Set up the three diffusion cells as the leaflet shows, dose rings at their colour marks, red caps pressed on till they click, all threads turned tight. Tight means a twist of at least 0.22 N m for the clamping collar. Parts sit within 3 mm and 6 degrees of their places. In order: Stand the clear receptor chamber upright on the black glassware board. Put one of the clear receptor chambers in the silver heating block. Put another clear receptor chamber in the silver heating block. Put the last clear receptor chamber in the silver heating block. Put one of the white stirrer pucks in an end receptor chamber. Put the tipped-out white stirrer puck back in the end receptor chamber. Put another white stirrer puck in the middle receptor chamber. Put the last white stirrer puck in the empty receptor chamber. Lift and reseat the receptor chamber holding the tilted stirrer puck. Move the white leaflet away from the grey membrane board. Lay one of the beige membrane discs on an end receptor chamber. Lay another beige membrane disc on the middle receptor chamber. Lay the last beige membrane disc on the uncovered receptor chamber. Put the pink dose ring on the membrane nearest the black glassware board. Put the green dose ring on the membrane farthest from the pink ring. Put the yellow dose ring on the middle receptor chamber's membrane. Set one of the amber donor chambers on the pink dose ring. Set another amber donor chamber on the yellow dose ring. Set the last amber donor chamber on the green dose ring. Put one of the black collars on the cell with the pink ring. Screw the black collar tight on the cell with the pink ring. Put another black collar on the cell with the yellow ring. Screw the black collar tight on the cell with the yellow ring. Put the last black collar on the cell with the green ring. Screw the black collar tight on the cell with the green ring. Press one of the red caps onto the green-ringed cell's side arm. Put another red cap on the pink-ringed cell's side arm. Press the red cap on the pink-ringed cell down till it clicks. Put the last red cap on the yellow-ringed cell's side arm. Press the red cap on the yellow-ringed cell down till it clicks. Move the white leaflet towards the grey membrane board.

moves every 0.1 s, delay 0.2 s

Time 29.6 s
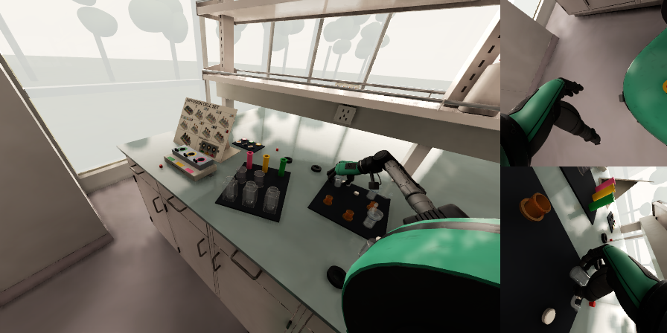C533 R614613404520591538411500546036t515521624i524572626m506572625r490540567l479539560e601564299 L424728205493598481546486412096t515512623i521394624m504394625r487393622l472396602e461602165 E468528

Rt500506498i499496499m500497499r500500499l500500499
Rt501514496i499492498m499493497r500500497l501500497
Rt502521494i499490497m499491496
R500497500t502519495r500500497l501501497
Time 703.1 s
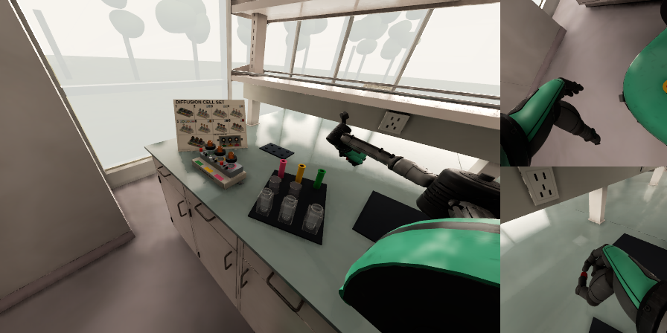C533 R614581410520577561595500469003t518533606i519558608m506544564r490542558l478541553e601548306 L424727204493598481546486412096t515512623i521394624m504394625r487393622l472396602e462601164 E468528

hold
hold
hold
hold
hold
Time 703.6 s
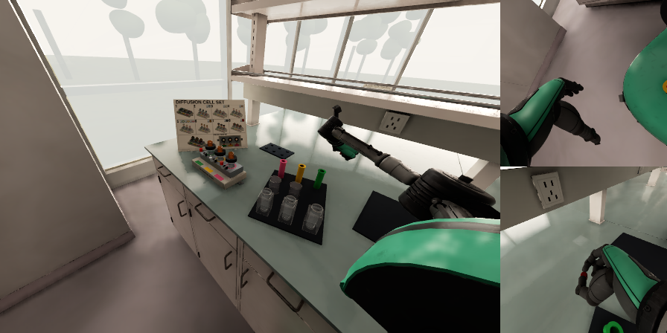C533 R610578411520576561595500468003t518533606i519558608m506544564r490542558l478541553e598549308 L424727204493598481546486412096t515512623i521394624m504394625r487393622l472396602e462601164 E468528

R500500500
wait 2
B502504503
B505514510
B509525517
R494497499 B510527518
R494497499500501499500 B508518512
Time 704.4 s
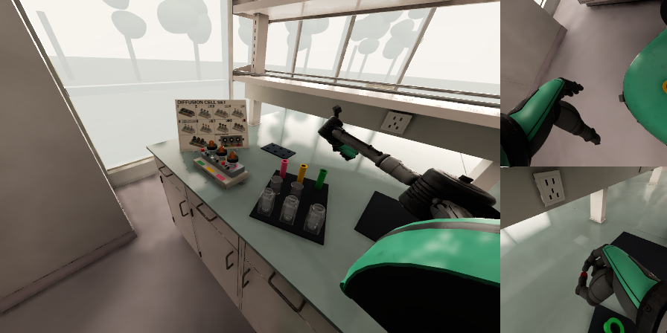C533 R610579411519577561595501468003t518533606i519558608m506544564r490542558l478541553e594549308 L423726204492598480546486412096t515512623i521394624m504394625r487393622l472396602e459601163 E468528

B505511511
B505515520
B507524531
B509527533
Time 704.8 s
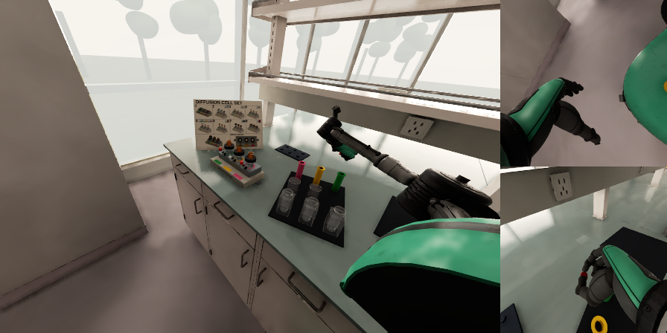C533 R610579412521576561595500468003t518533606i519558608m506544564r490542558l478541553e596550309 L424727204493598481546486412096t515512623i521394624m504394625r487393622l472396602e461601163 E468528

R490493498 B507519522
B504511515
B504511522
B506518536
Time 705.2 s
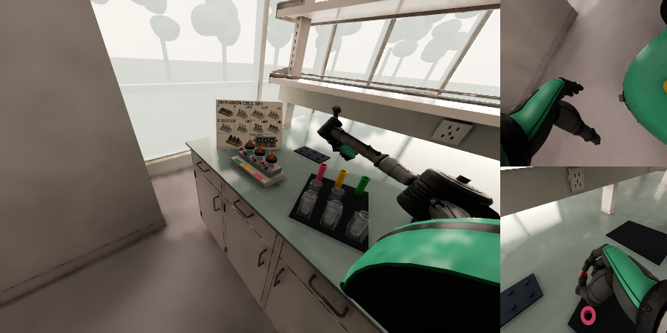C533 R611577412522576561595499468003t518533606i519558608m506544564r490542558l478541553e600550310 L427728205494598481545486412096t515512623i521394624m504394625r487393622l472396602e465601164 E468528

B507523543
B507522539
B505514524
B503507516
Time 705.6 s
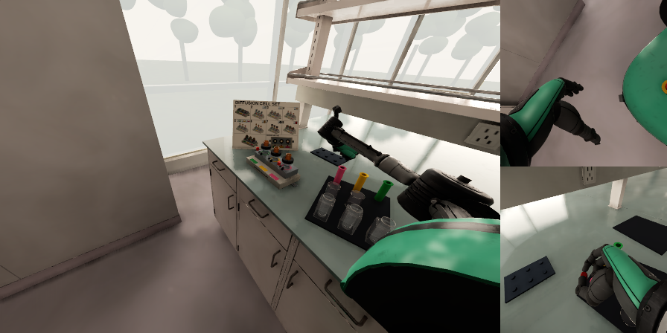C533 R610580411520577561595501468003t518533606i519558608m506544564r490542558l478541553e596550308 L423726204492598480546486412096t515512623i521394624m504394625r487393622l472396602e460601163 E468528

B503508523
B506515540
B508520550
B508521549
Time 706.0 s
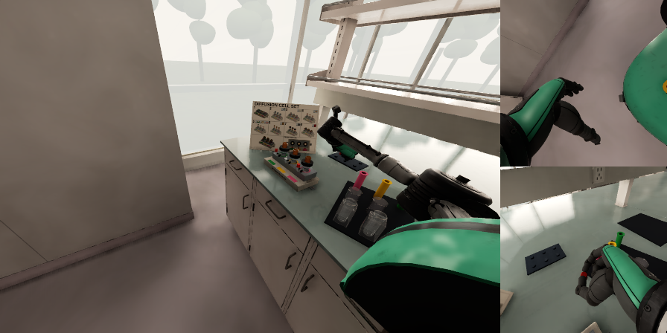C533 R610580411520577561595501468003t518533606i519558608m506544564r490542558l478541553e592550310 L422726204492598481546486412096t515512623i521394624m504394625r487393622l472396602e459601163 E468528

B506516538
B503508520
hold
hold
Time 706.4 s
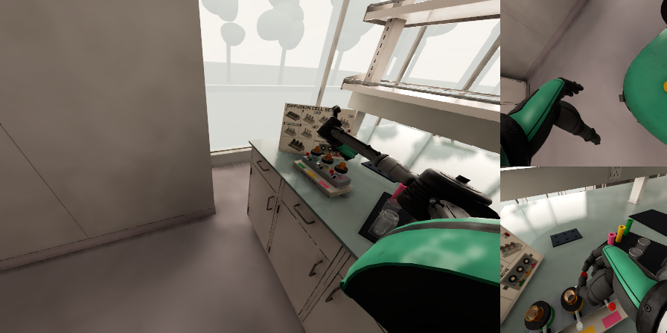C533 R611578412521576561595500468003t518533606i519558608m506544564r490542558l478541553e599550309 L426727204493598481546486412096t515512623i521394624m504394625r487393622l472396602e464601164 E468528

hold
hold
hold
hold
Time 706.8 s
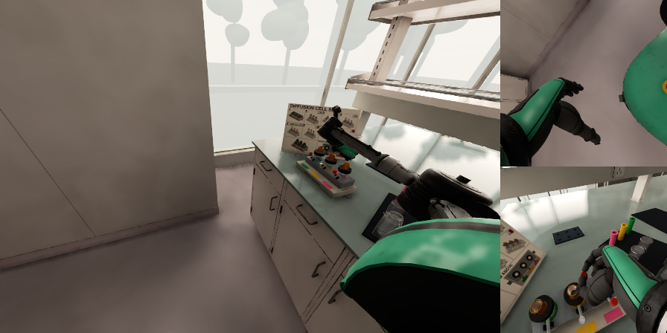C533 R611579411521576561595500468003t518533606i519558608m506544564r490542558l478541553e597550309 L424727204493598481546486412096t515512623i521394624m504394625r487393622l472396602e461601164 E468528

hold
hold
hold
hold
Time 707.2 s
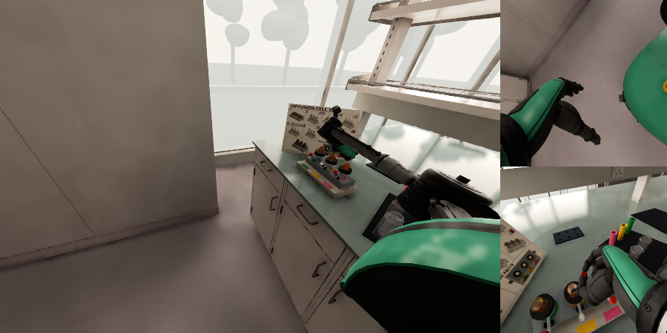C533 R610579411521576561595500468003t518533606i519558608m506544564r490542558l478541553e597550309 L424727204493598481546486412096t515512623i521394624m504394625r487393622l472396602e462601164 E468528

R492497500
R484497502
R473505503
R468515504
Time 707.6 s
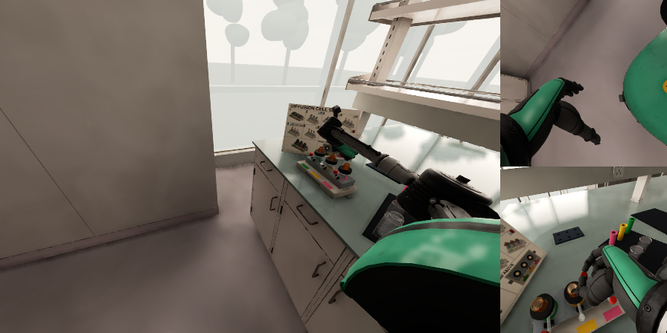C533 R610578412521576561595500468003t518533606i519558608m506544564r490542558l478541553e597550309 L424727204493598481546486412096t515512623i521394624m504394625r487393622l472396602e462601164 E468528

R471516504
R479512503
R487506501500501501500
R493503501
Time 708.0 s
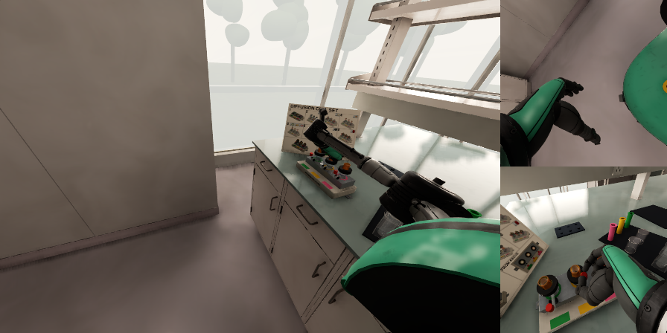C533 R598583413521576561595500468003t518533606i519558608m506544564r490542558l478541553e591554312 L424727204493598481546486412096t515512623i521394624m504394625r487393622l472396602e462601164 E468528

hold
hold
hold
hold
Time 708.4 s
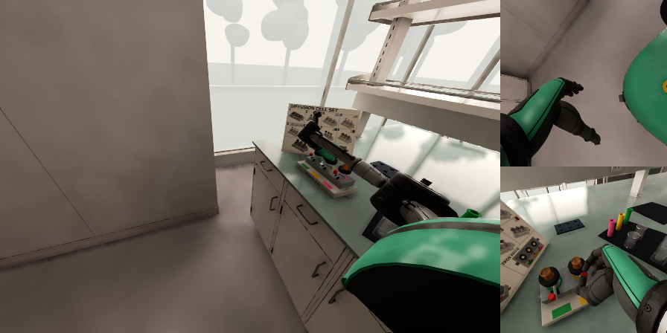C533 R594584414521577561594501467003t518533606i519558608m506544564r490542558l478541553e589556314 L424727204493598481546486412096t515512623i521394624m504394625r487393622l472396602e462601164 E468528

hold
R500501500
R500504500
R500506500i500496499r500501499l500501499
R500506500
R500506500
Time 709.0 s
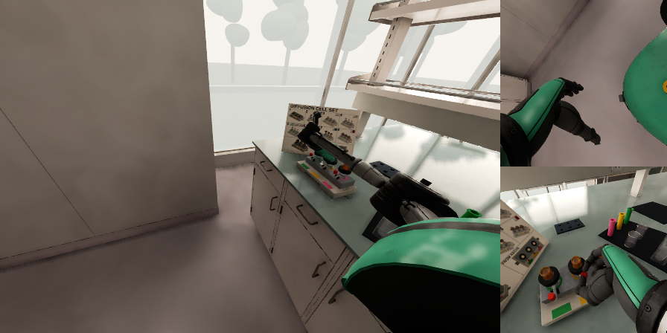C533 R594586414521577561594501467003t518533606i518559608m506544564r490542558l478541552e589556314 L424727204493598481546486412096t515512623i521394624m504394625r487393622l472396602e462601164 E468528

R500506500
R500506500
R500506500
R500505500
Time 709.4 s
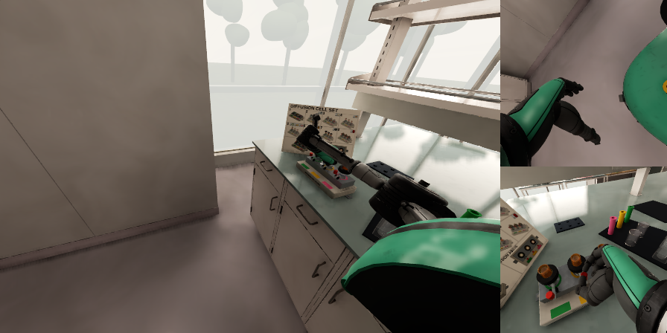C533 R594588414521577561594501467003t518533606i518559609m506544564r490543557l478542552e588557314 L424727204493598481546486412096t515512623i521394624m504394625r487393622l472396602e462601164 E468528

R500505500
R500506499
R500506499
R500505500
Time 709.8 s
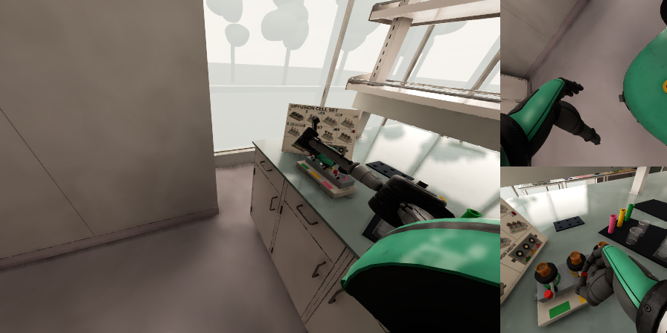C533 R595591414521577561594501467003t518533606i518559609m506544564r490543557l478542552e588558313 L424727204493598481546486412096t515512623i521394624m504394625r487393622l472396602e462601164 E468528

R500505500
R500504500
R500500500
Rt498502499i501495497
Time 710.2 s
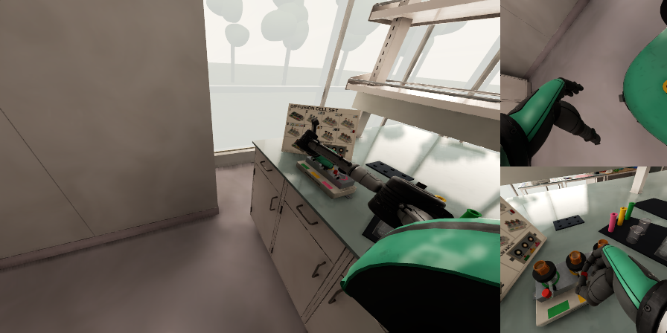C533 R595592414521577561594501467003t518534606i518559609m506544564r490543557l478542552e588558313 L424727204493598481546486412096t515512623i521394624m504394625r487393622l472396602e462601164 E468528

hold
R500499500
hold
hold
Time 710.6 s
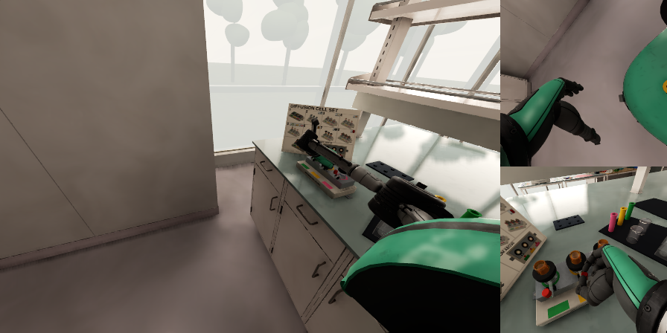C533 R595592414521577561594501467003t517534606i518559609m506544564r490543557l478542552e588558313 L424727204493598481546486412096t515512623i521394624m504394625r487393622l472396602e462601164 E468528

Rt500502499
Rt500501499i500498499
Rt500499500i500501500
hold
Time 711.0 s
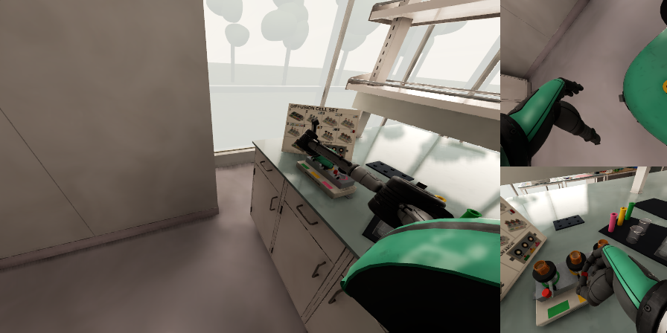C533 R595592414521577561594501467003t517534606i518559609m506544564r490543557l478542552e588558313 L424727204493598481546486412096t515512623i521394624m504394625r487393622l472396602e462601164 E468528

Rt500497501i500502500
Rt500495500i499506499m500500502r500500502l500500501
Rt500495501i499506499m500499506r500498503l501498503
Rt500498500m500500506r500497504l500499503
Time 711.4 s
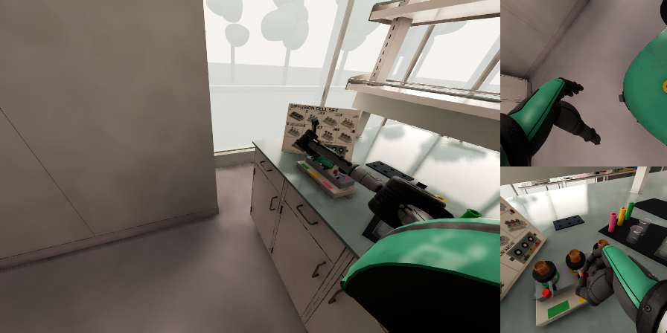C533 R595592414521577561594501467006t517532606i518561609m506544564r490543557l478542552e588558313 L424727204493598481546486412096t515512623i521394624m504394625r487393622l472396602e462601164 E468528

Rm500500506r500499503l501498503
R499494500m500500504r500500502l501498503
R499488500r500500502l501499503
R500484500r500500502
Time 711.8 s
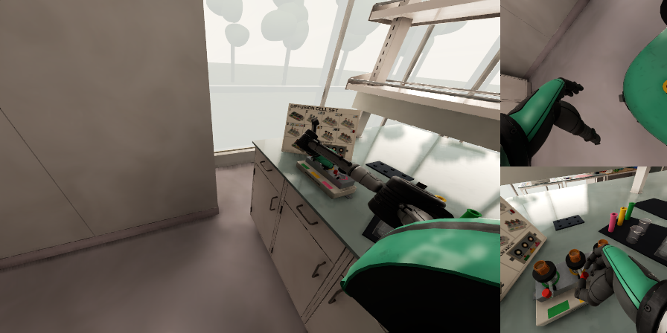C533 R595592414521577561594501467012t517528606i517566608m506544572r490540562l479539556e588558313 L424727204493598481546486412096t515512623i521394624m504394625r487393622l472396602e462601164 E468528

R501484500m500500501r500500502
R501486500499496500500r500500502l500500501
R500488500498491501500r500500502l500500501
R500491501496486501500l500500501
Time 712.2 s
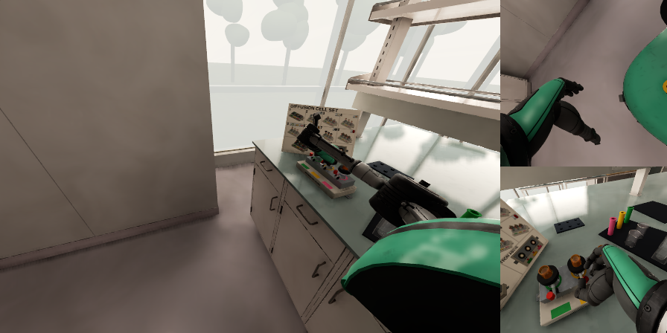C533 R595586414520577561594501467011t517528606i517566608m506543574r490540564l479539558e588557314 L424727204493598481546486412096t515512623i521394624m504394625r487393622l472396602e462601164 E468528

R500492502494483501500
R500494502493481501500
R499496503493481501500
R499499504493481500500
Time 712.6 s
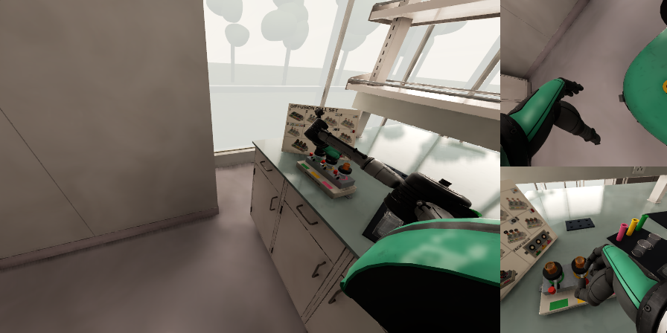C533 R594583414507581558599501487011t517528606i517566608m506543574r490540566l479539559e594554311 L424727204493598481546486412096t515512623i521394624m504394625r487393622l472396602e462601164 E468528

R499500505494481499500
R500499506494480499500
R500498506493480499500
R502497506493481498500
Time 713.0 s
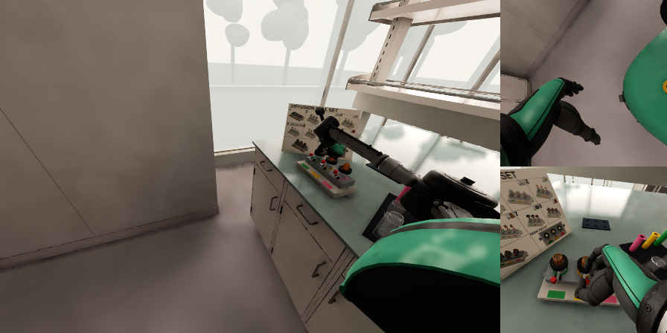C533 R593582416491587549598500519011t517528606i517566608m506543574r490540566l479539559e599549307 L424727204493598481546486412096t515512623i521394624m504394625r487393622l472396602e462601164 E468528

R502497506494481497500
R502496506495481497500
R502495506495481497500
R502495505495484497500
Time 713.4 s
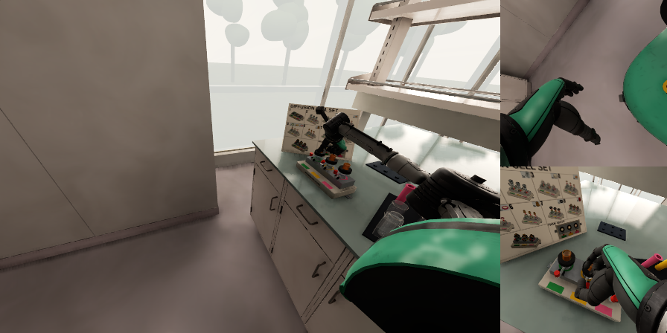C533 R593582418482591536589500545011t517528606i517566608m506543574r490540566l479539559e600548307 L424727204493598481546486412096t515512623i521394624m504394625r487393622l472396602e462601164 E468528

R500497503496488498500
R499498501498493499500
R500500500500497499500
hold
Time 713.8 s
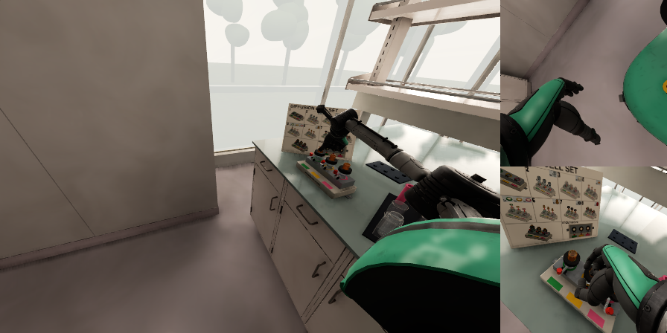C533 R593580419479594527580501560011t517528606i517566608m506543574r490540566l479539559e600547307 L424727204493598481546486412096t515512623i521394624m504394625r487393622l472396602e462601164 E468528

R500500500
hold
B499495500
B498487499
B497480499
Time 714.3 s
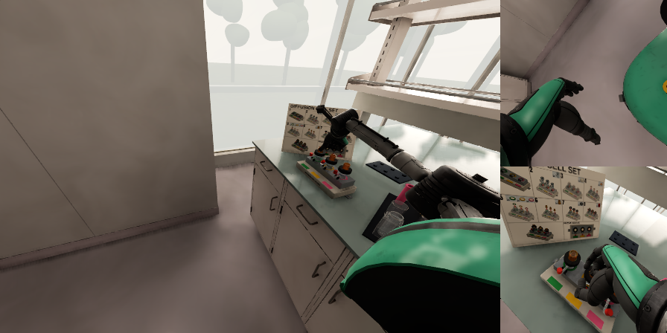C533 R593580419479594527579500561011t517528606i517566608m506543574r490540566l479539559e600547307 L424727204493598481546486412096t515512623i521394624m504394625r487393622l472396602e462601164 E468528

B497482499
B499489500
B504490500
B508485500
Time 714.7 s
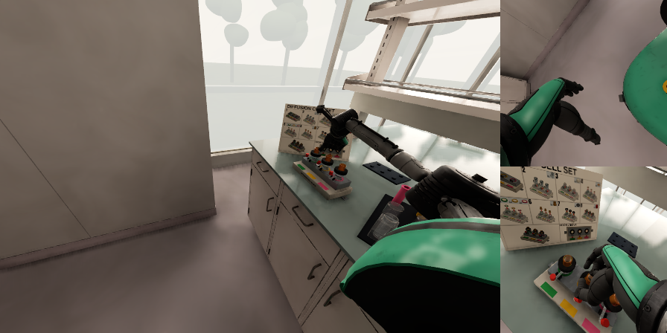C533 R593581419479594527580500561011t517528606i517566608m506543574r490540566l479539559e599547307 L423726204492598480546486412096t515512623i521394624m504394625r487393622l472396602e460601163 E468528

B510482500
B506488501
hold
hold
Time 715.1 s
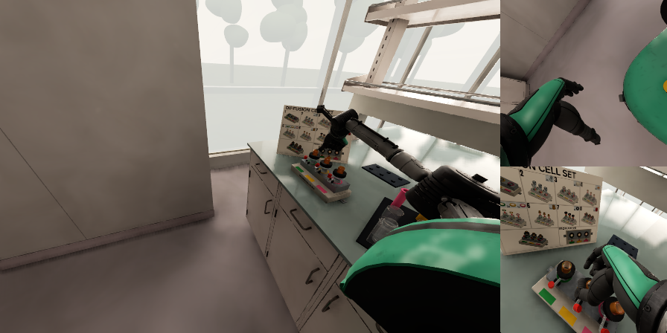C533 R593580419479594527580500561011t517528606i517566608m506543574r490540566l479539559e600547307 L424727204493598481546486412096t515512623i521394624m504394625r487393622l472396602e462601164 E468528

hold
hold
hold
hold
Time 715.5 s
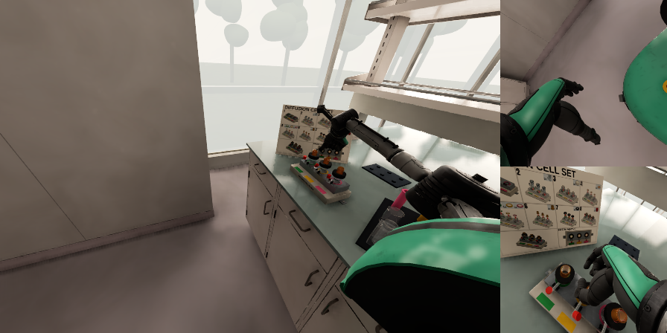C533 R594580420479594528580500561011t517528606i517566608m506543574r490540566l479539559e600547308 L425727205493598481546486412096t515512623i521394624m504394625r487393622l472396602e462601165 E468528

hold
hold
hold
hold
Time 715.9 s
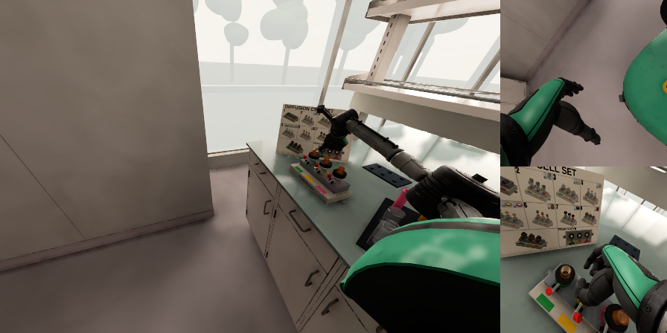C533 R593581419479594527580500561011t517528606i517566608m506543574r490540566l479539559e600547307 L424727204493598481546486412096t515512623i521394624m504394625r487393622l472396602e462601164 E468528

R501498501499495499500t501505500i501495500
R501495502498490499500
R500493503498485498500t500504500i501494500
R499494503498482497500i501494500
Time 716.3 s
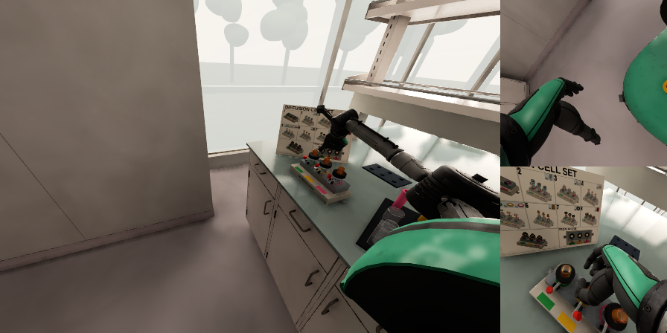C533 R593580419479594526578500563010t517530606i517565608m506543574r490540566l479539559e600547307 L424727204493598481546486412096t515512623i521394624m504394625r487393622l472396602e462601164 E468528

R498496504498481497500i500495500
R498498504498481497500t500501500i500494500
R497500504498480496500t500503500i500494499
R498501503498480496500t500503500i501495499
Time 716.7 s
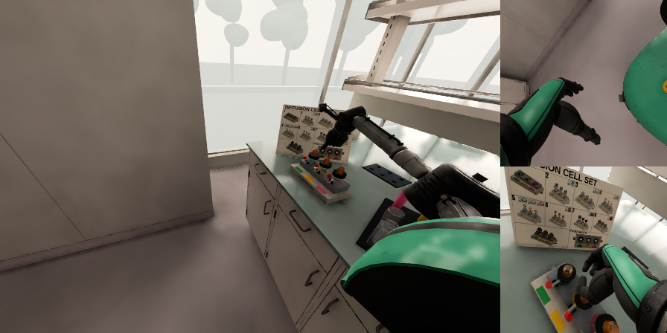C533 R593578420477596518561500579002t517534606i519557608m506543574r490540566l479539559e599547308 L424727204493598481546486412096t515512623i521394624m504394625r487393622l472396602e462601164 E468528

R496502501498480496500t500504500
R496502499499481496500t500503500
R495503496499480496500t500504500
R495503494500480495500t500504500
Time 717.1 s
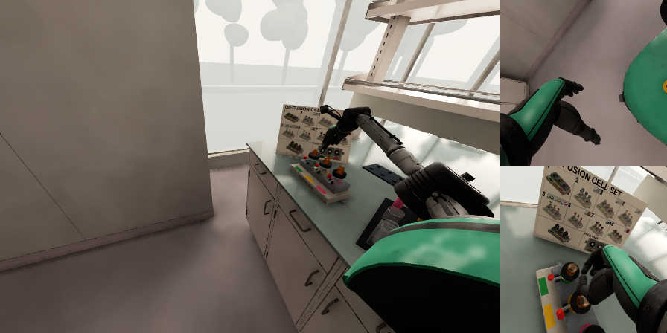C533 R592579421478597508536500593000t517537606i519552608m506543574r490540566l479539559e596547311 L424727204493598481546486412096t515512623i521394624m504394625r487393622l472396602e462601164 E468528

R495503492500480495500t500502500
R494502491500481496500t500502498i500497498m500500499r500500499l500501499
R494502489500481496500m500500497r500500497l501501498
R493502487500480496500m500500497l501500497
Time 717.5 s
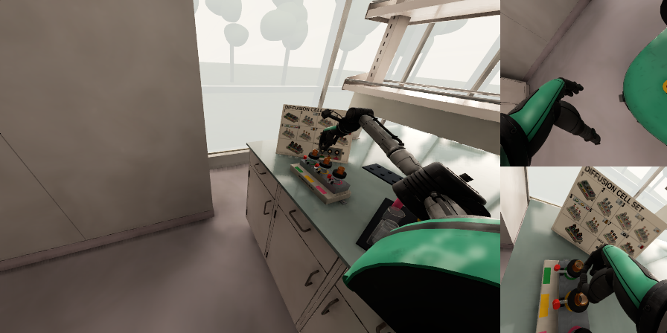C533 R590580419484599502508500600000t517540607i519552608m506543574r490540566l479539559e596548311 L424727204493598481546486412096t515512623i521394624m504394625r487393622l472396602e462601164 E468528

R494502485500480496500m500500497r500500497l500500498
R494502485501481496500m500500497r500501498l500501498
R494502484501481496500r500501498
R494503484501480496500
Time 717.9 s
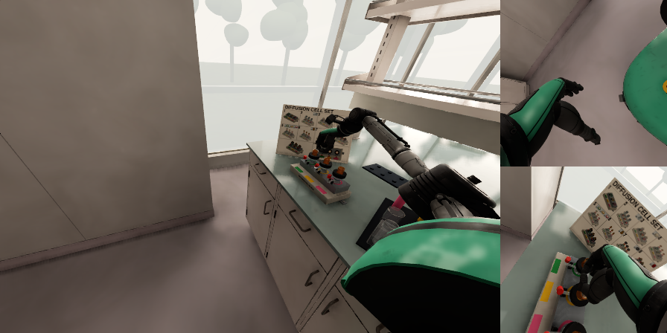C533 R587581414490599498480500598000t517540606i519551607m506544571r490540563l479539557e598548309 L424727204493598481546486412096t515512623i521394624m504394625r487393622l472396602e462601164 E468528

R494504486501480497500m500500499
R495505488502481497500
R497505492502485497500
R498504495501488498500
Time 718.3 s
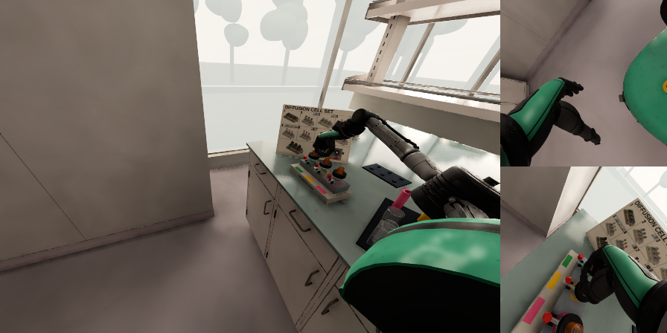C533 R585583407497600498450500587000t517540606i519551607m507544568r490541561l479540555e602547305 L424727204493598481546486412096t515512623i521394624m504394625r487393622l472396602e462601164 E468528

R498503498500493499500
R499501499500496500500
hold
hold
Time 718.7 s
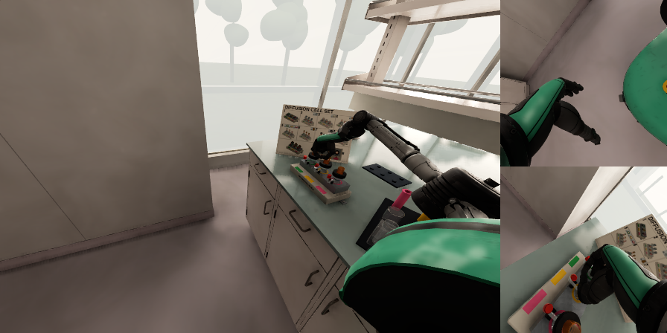C533 R584584405500600500438500579000t517540606i519551607m507544568r490541561l479540555e601547306 L424727204493598481546486412096t515512623i521394624m504394625r487393622l472396602e462601164 E468528

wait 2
Rt501501499
hold
R500500500
Rt500502499i500499499
hold
Rt500498500i500504500m500500501r500500501l500499501
Rt500491501i499513501m500500502r500500502l500499503
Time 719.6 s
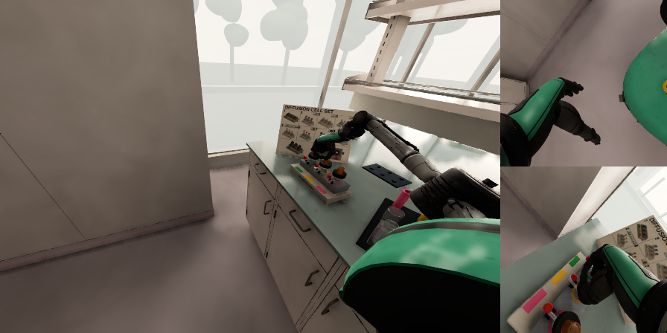C533 R584584405500600500437500578000t518539606i519551607m507544568r490541561l479540555e601547306 L424727204493598481546486412096t515512623i521394624m504394625r487393622l472396602e462601164 E468528

Rt499486501i497518501m500501504r500501503l500498503
Rt499488500m500500505r500500502
Ri499507500r500500502l500500502
Ri500501500
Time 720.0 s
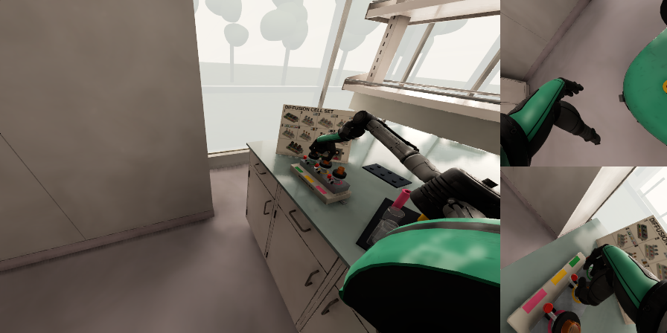C533 R584584405500600500437500578012t517528607i517566608m507544571r490541563l478539558e601547306 L424727204493598481546486412096t515512623i521394624m504394625r487393622l472396602e462601164 E468528

Rr500499501
Rr500499501
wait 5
R500501500
R499506500500502500500e504495496
R499511499501504500500e508494494
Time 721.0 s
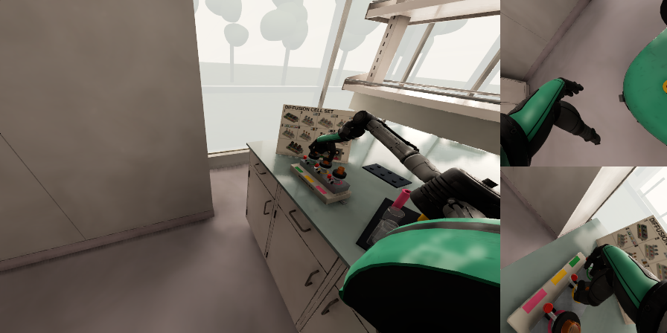C533 R584584405500600500437500578017t517524606i517569608m507544574r490540566l478539560e601547306 L424727204493598481546486412096t515512623i521394624m504394625r487393622l472396602e462601164 E468528

R500515499501504500500
R500517499500503500500
R500515500
R499512500
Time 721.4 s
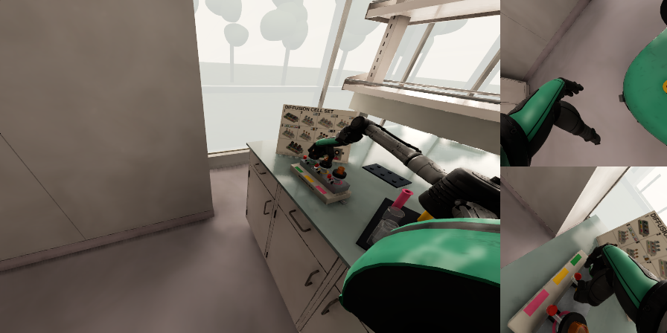C533 R584590405500600500441500581017t517524606i517569608m507544574r490540566l478539560e604546304 L424727204493598481546486412096t515512623i521394624m504394625r487393622l472396602e462601164 E468528

R499507501
R500504500
hold
hold
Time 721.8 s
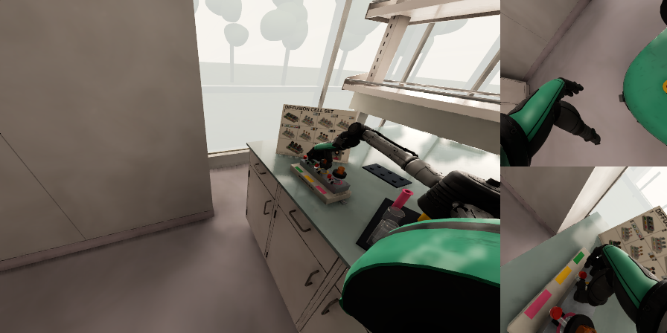C533 R584594405500600500442500581017t517524606i517569608m507544574r490540566l478539560e603548304 L424727204493598481546486412096t515512623i521394624m504394625r487393622l472396602e462601164 E468528

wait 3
Rt501505500i501495500
hold
Ri501495500
Rt500502500i500495500
